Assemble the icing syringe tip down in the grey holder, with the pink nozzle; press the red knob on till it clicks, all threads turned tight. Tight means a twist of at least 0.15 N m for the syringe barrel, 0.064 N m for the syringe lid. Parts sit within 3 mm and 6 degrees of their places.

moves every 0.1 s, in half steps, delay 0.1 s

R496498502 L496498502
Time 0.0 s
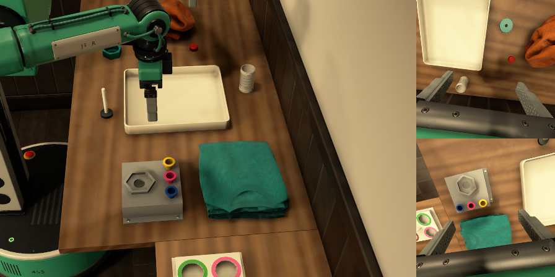C545 R475705483499600500492500600110e391651443 L494701587500600500491500600110e450657668

B499497499
B498488496
B496476491
B493464487
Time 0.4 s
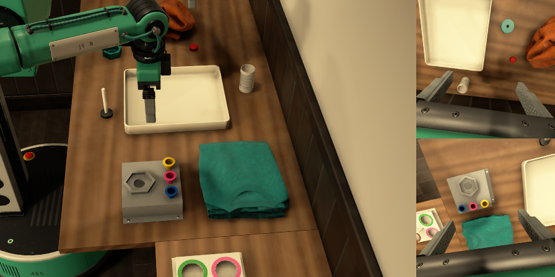C545 R474704478499600499493501600110e389651437 L494701582500600500492500600110e450657662

R497502490 B490454483
L497498493 B489446480
B488440478
B487437477
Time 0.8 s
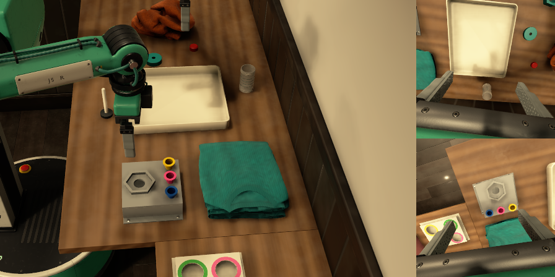C545 R464705448499600500499500600110e377651413 L490701550500600500498500600110e452657634

B487436476
B487438477
B488442478
B489448480
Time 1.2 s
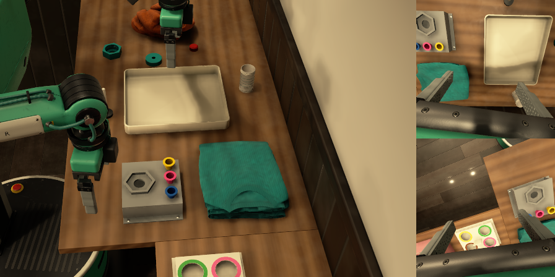C545 R451705413499600500505500600110e362651386 L484701514500600501505499600110e451657601

B491456483
B494467488
B496478492
hold
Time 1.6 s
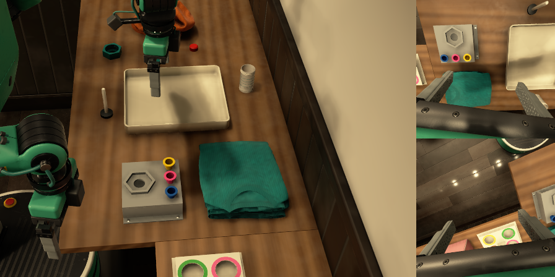C545 R442705395499600500509500600110e353651371 L479701494500600501509499600110e450657582

hold
hold
hold
hold
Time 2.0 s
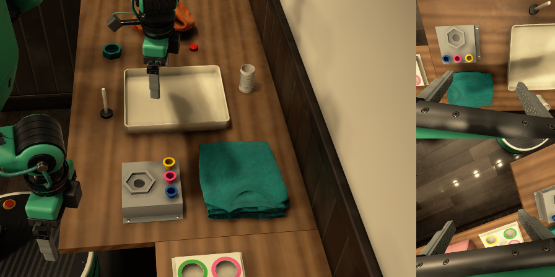C545 R443704396499600499509501600110e352651370 L480701495500600500509500600110e450657582

hold
hold
hold
hold
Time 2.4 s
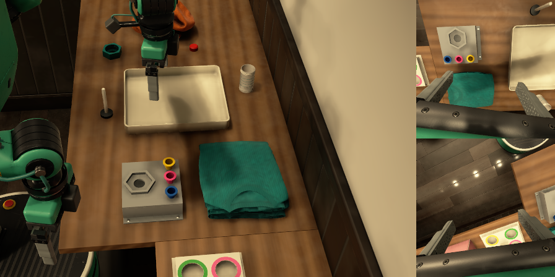C545 R442705394499600500509500600110e352651370 L479701494500600501509500600110e450657581

hold
hold
L493500512500498500462
L485502529
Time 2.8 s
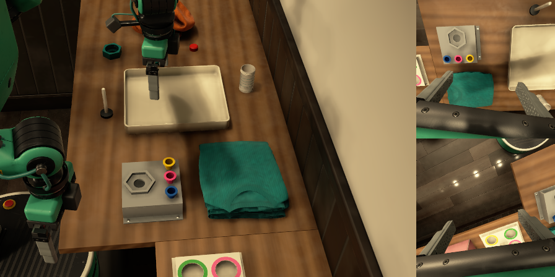C545 R442705394499600500509500600110e352651370 L479701494500600501508499600110e450657582

L476506556500494500500
L468510577500492500500
L461516594500490500500
L456518599500488500500e479504599
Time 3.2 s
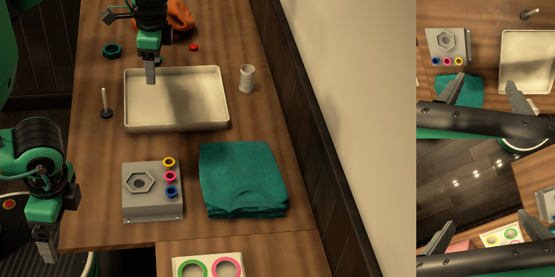C545 R442705395499600500509500600110e352651370 L473703509500600500503500600072e448658598

L455520601500488500500e471506602
L454520602500488500500e469512601
L454522604500488500500e463516600
L456524603500488500500
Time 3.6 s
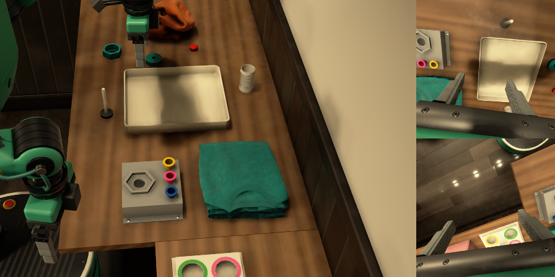C545 R442705395499600500509500600110e352651370 L464708530500600500494500600072e441660620

L456526603501488502500
L456528603501488502500
L455530601500488500500e444532591
L457530600500488500500e438534588
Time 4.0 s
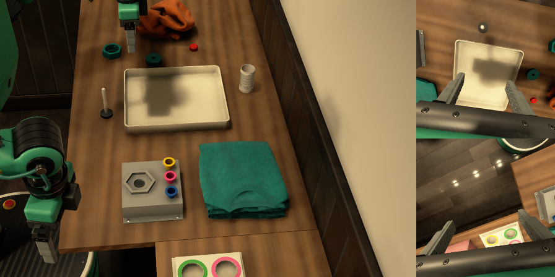C545 R442705395499600500509500600110e352651370 L455715551500600500486500599072e430666641

L456530599502488499500e435540582
L457536600503488501500e430548580
L458538598501488502500e423554579
L457540596500488500500e417560573
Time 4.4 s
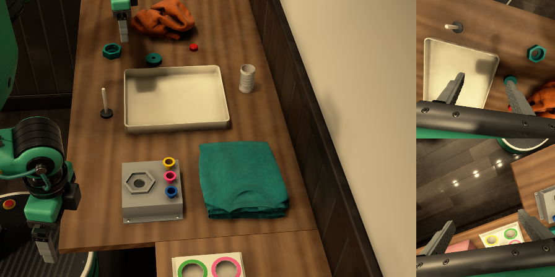C545 R442705395499600500509500600110e352651370 L446722572500600500477500597072e415676659

L457544596500488500500e412566566
L458548593500488500500e407570560
L461554590501488502500e405572552
L462560587503488501500e403570542
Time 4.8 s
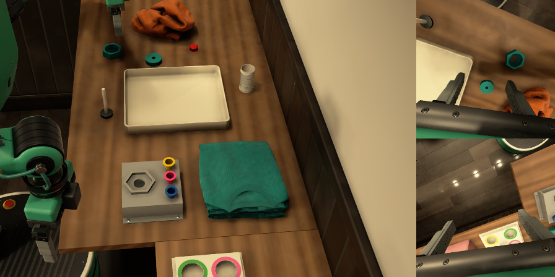C545 R442705395499600500509500600110e352651370 L438732591500600500468500595072e394691673

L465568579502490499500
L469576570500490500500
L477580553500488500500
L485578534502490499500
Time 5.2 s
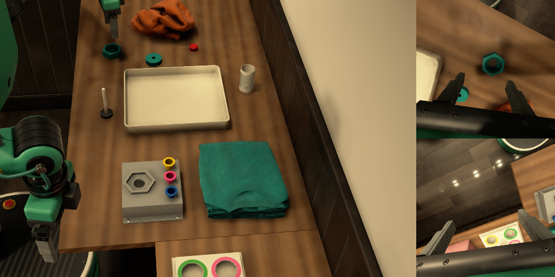C545 R442704395499600500509500600110e353651370 L432748606500600499461501592072e374705678

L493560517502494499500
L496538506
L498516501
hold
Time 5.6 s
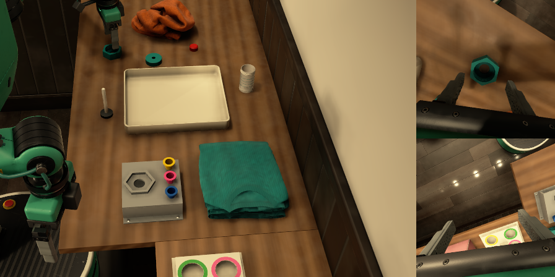C545 R442705395499600500509500600110e353651370 L431758608500600500459500591072e370707679

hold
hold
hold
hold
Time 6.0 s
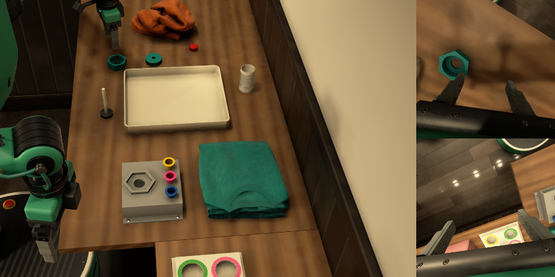C545 R442705395499600500509500600110e353651370 L431758608500600500459500591072e370707679

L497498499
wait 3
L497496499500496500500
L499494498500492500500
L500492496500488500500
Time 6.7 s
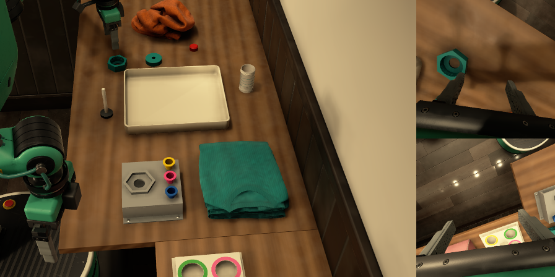C545 R442705395499600500509500600110e353651370 L431757608500600500457500590072e371707679

L501494493500484500500
L503494488500478500500
L503496483500472500500
L506496480500468500500
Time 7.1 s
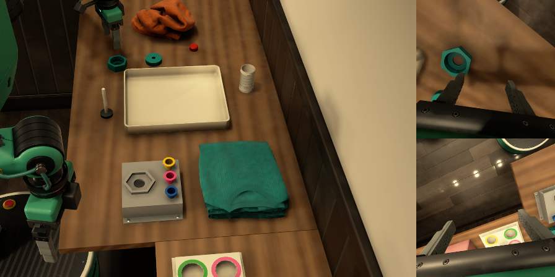C545 R442705395499600500509500600110e353651370 L432756606500600500445500583072e374705678

L507498477500464500500
L508500474497462499500
L508504474497462499500
L507504477500462500500
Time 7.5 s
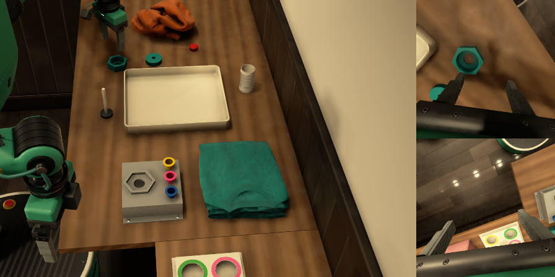C545 R442705395499600500509500600110e353651370 L433756601500600500425500566072e381702677

L507506477500462500500
L507508477499462498500e532484489
L507508477499462498500
L506508480500464500500
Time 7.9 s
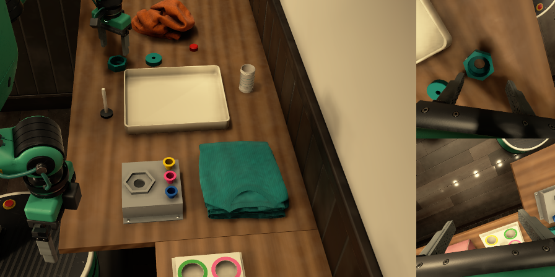C545 R442705395499600500509500600110e353651370 L435758596500600500410500543072e388699675

L503512483500468500500
L503514488500472500500
L503512492499474498500
L500516496499478498500
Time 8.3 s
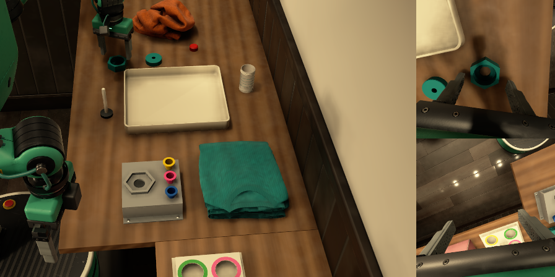C545 R442705395499600500509500600110e353651370 L436761592500600501402500521072e393699674

L498520496498484501500
L499524498498492501500
L500526500
L498518501
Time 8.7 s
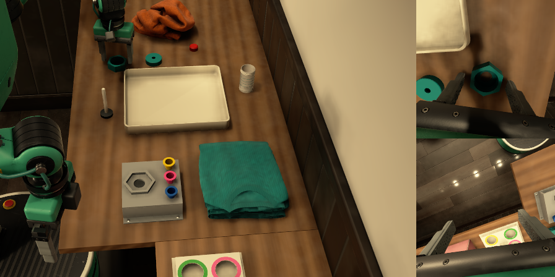C545 R442705395499600500509500600110e352651370 L436766592500600500401500511072e393700674

hold
hold
L498498501502500499476
L498498501
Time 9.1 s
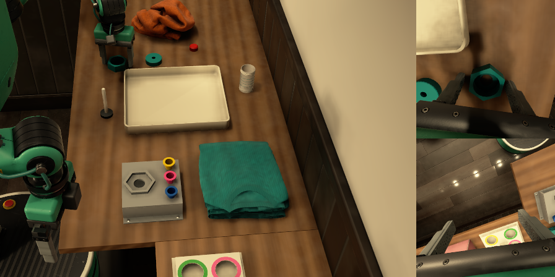C545 R442705395499600500509500600110e352651370 L436767592500600500401500511072e394700674

L498498501500500500500
hold
L498496501
L497486499500500500492
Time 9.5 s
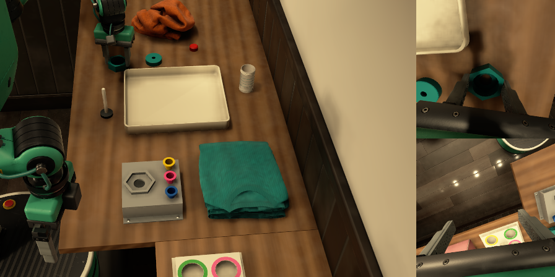C545 R442705395499600500509500600110e353651370 L436767592500600500401500511053e394700674

L499472498
L500446491500502500500
L502424481500504500500e520468490
L506414462500506500500
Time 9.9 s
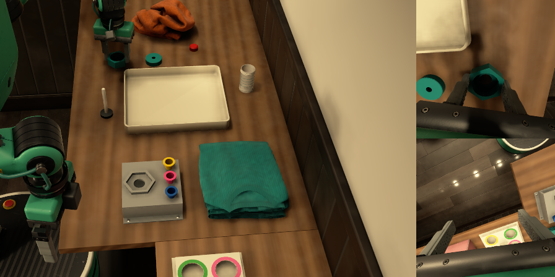C545 R442705395499600500509500600110e352651370 L437759591500600500401500512053e395697673

L511414444500506500500
L516424426500508500500
L518436414500508500500
L520452404500506500500e595436430
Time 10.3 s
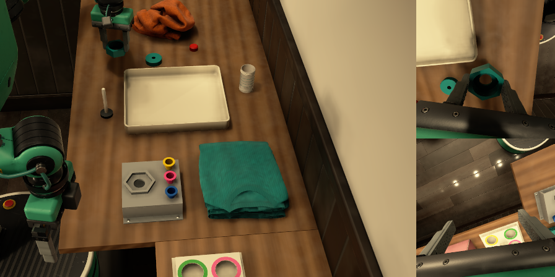C545 R442705395499600500509500600110e353651370 L440742578500600500401500517053e411685663

L520462399498506501500e592438418
L521472397497506499500e586448412
L523478396499506498500e582458407
L523484396499506498500e578466403
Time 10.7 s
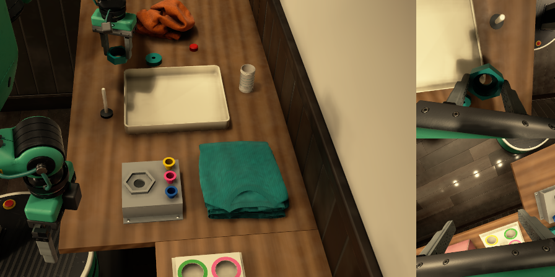C545 R442705395499600500509500600110e352651370 L445735557500600500402500521053e430673645

L525490395498508501500e570472400
L524494393498508501500
L523500396499506498500
L523502396499506498500
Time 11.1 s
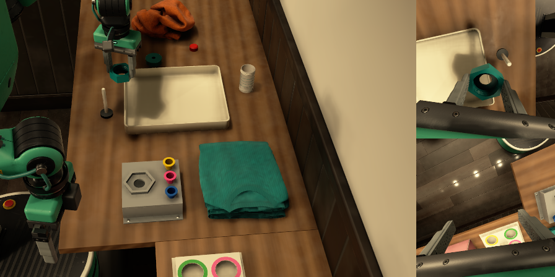C545 R442705395499600500509500600110e352651370 L450733534499600501403499526053e444668623

L523504396497506499500e546496396
L523508396497506499500e538498395
L524510398497506499500e532504396
L524514398500506500500
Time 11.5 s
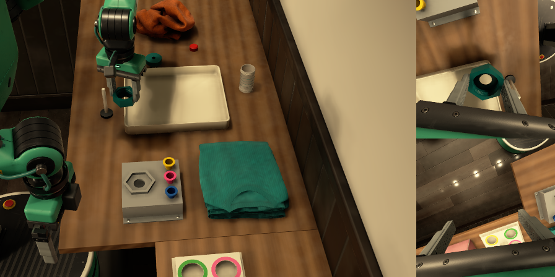C545 R442705395499600500509500600110e352651370 L455735511500600500405500530053e452667600

L524516398500506500500
L525520399497506499500
L525522399497506499500
L524526402499508498500
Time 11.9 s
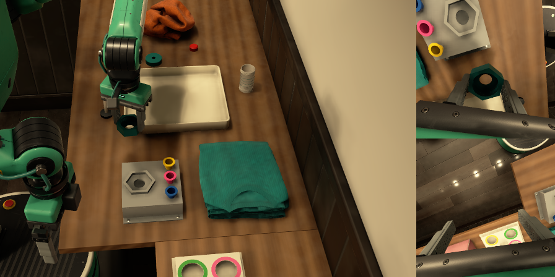C545 R442705395499600500509500600110e352651370 L461739489499600500406499534053e456672578

L523530405499508498500
L521534419
L516536437499504498500e498528430
L510534466e498522459
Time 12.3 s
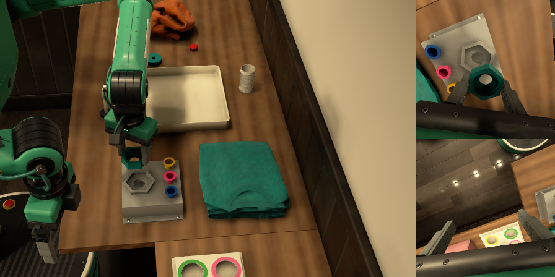C545 R442705394499600500509500600110e352651370 L465746469500600501408499538053e456678560

L504526489e500516482
L502514504
L500502504
hold
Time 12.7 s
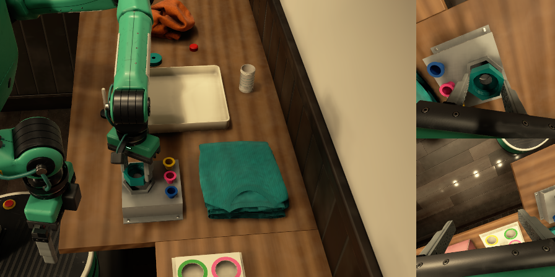C545 R442705395499600500509500600110e352651370 L466751466500600500408500539053e456680558

hold
hold
hold
L498498505
